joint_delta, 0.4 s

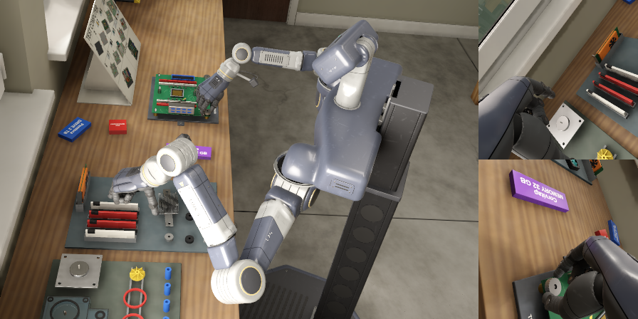R joints 71 78 -89 88 103 -60 -62, 509 -290 42, 19 -7 -98, 37 93 0, 13, tips 17 28 125, 15 67 126, 6 44 74, -10 40 66, -22 39 59. L joints 80 83 -47 102 80 -97 15, 431 396 251, 1 1 -100, -100 0 -1, 72, tips 15 13 123, 15 -106 123, 6 -43 74, -10 -40 66, -21 -39 59. Torso joints 461. Base. Camera -51 1276 1293, 19 -73 -66, -93 -35 11

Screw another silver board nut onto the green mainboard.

R499500500500500501501499t497500500i500500500m500500500r500500500l501501499 L500500500500500500500501t500500500i500499500m500500500r500500500l501500499 B500500500
